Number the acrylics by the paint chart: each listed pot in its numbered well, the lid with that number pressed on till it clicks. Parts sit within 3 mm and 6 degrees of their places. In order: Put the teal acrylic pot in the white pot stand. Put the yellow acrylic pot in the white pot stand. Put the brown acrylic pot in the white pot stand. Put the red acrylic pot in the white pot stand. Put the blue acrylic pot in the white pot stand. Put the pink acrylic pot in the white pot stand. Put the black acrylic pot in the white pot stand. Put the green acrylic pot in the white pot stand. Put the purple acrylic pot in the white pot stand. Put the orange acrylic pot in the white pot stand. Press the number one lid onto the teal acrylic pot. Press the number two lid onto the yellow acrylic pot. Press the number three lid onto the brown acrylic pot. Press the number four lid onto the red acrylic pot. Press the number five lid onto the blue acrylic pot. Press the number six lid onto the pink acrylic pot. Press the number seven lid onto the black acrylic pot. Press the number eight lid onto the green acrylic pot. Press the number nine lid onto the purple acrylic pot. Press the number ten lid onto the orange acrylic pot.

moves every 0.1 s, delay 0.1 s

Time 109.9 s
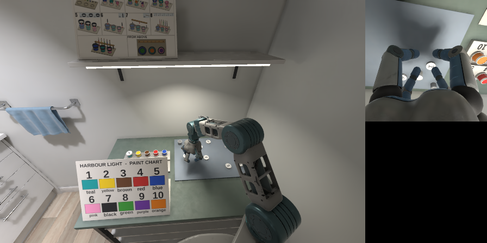C536 R518673387497600506418494557050t500465657i534500658m500534657r466500657e551572327

R556503495498504499500
R555503495498504499500
R556504496498504499500
R557504496498503498500
R556503495498503498500
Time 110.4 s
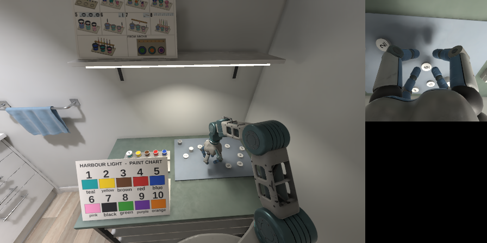C536 R548674385498600503422497563050t500465657i534500658m500534657r466500657e565571323

R553505495498503499500
R549507496
R537509497499501499500e517507500
R523511498e511508501
R510507499
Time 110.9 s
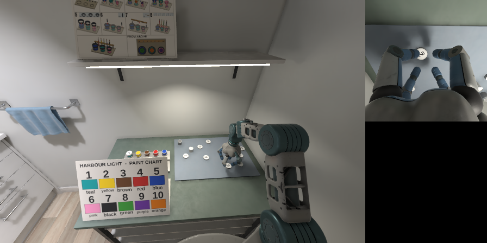C536 R572678382500600500424500565050t500465657i534500658m500534657r466500657e575573323

R502503500
hold
R500500500
R500501500i499500500
R500510499t500503499i494500498m500496499r505500498
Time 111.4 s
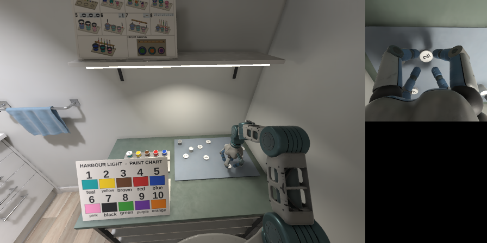C536 R574680382500600500424500565050t500465657i534500658m500534657r466500657e575574323

R499519498t500503500i498500500m500498500r502500500
R499519499i496500499m500496499r504500499
R500513499t500502501i497500501m500497501r502500501
R500508499t500504501i496500501m500497501r503500501
R500505500i496500501m500497501r503500501
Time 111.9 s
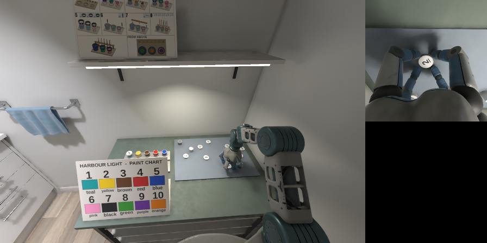C536 R574687382500600500424500565043t500469657i529500657m500530657r470500657e575576326

R500506501t500505500i495500500m500496500r504500500
Rt500506500i494500500m500495500r505500500
Rt500506500m500495500r506500500
Rt500501499i498500499m500498499r502500499
R500507500t500503498i494500498m500495498r505500498
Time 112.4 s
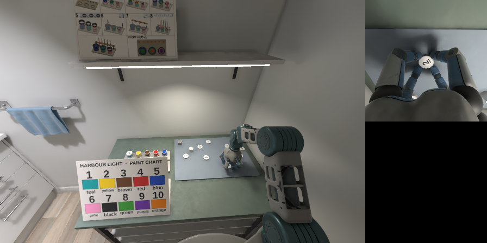C536 R574687382500600500424500565035t500473658i527500658m500528658r473500658e575576327

Ri494500497
R500506500
R500501500i495500498
R499496500
R494489501
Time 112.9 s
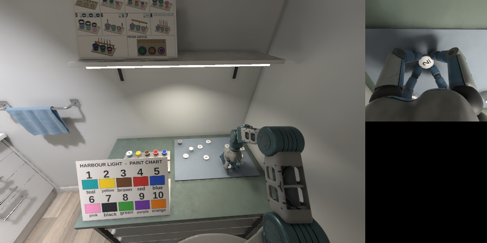C536 R574686382500600500424500565035t500473657i527500657m500527657r473500658e575576325

R487482503
R477483504
R470487506
R466492507501500500500
R464493508
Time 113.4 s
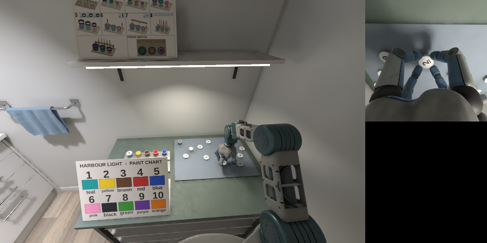C536 R562679384500600501424500565035t500473657i527500657m500527658r473500658e569573325

R463494507
R463495507501500501500
R464495506
R465495506e484503504
R464495507501500500500e483504504
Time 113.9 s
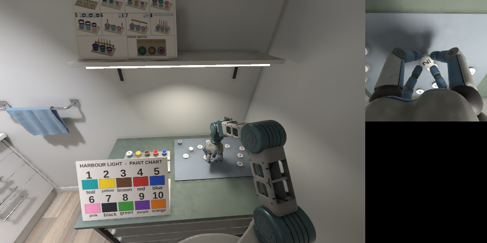C536 R542676388500600502424498565035t500473657i527500657m500527658r473500658e559573328

R463495507
R463494507502500500500
R464495507
R464495507
R464495507501500501500
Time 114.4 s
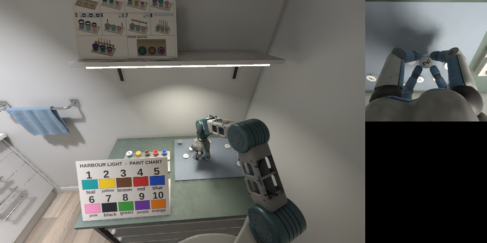C536 R523673392500600504424497565035t500473657i527500657m500527658r473500658e549574331

R464495507
R464495506502500500500
R463496505
R463497504502500500500
R464497505
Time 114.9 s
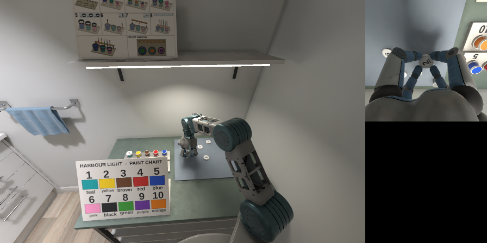C536 R503671394500600506425496565035t500473657i527500657m500527658r473500658e537576334

R464497504e479509505
R463498503501500500500
R462498503502500500500
R462498503
R463499502502500501500
